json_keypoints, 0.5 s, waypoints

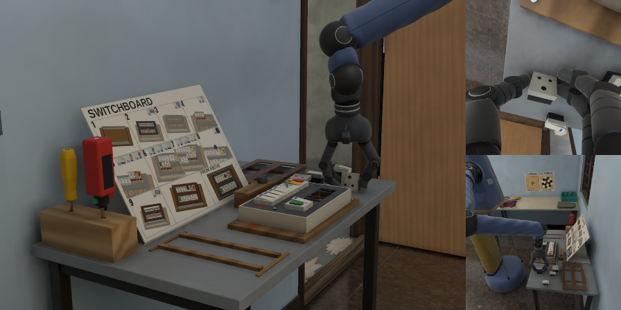R 598 -497 30, -1 -17 -99, 98 18 -4, 42, tips 0 -33 177, 15 32 178, -15 32 178. Camera 136 995 467, 46 -86 -23, -88 -47 -2
{"arm": {"points": [598.5, -477.0, 148.4, 566.8, -503.0, 31.4, 628.2, -491.7, 28.9], "thumb": [0.0, -32.9, 176.7], "index": [15.2, 32.2, 178.2], "middle": [-15.2, 31.9, 178.2]}}

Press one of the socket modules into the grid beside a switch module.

{"arm": {"points": [598.6, -477.1, 150.0, 578.1, -501.1, 32.5, 617.1, -493.9, 30.9], "thumb": [0.0, -22.7, 173.8], "index": [15.2, 23.6, 176.1], "middle": [-15.2, 22.7, 176.0]}}
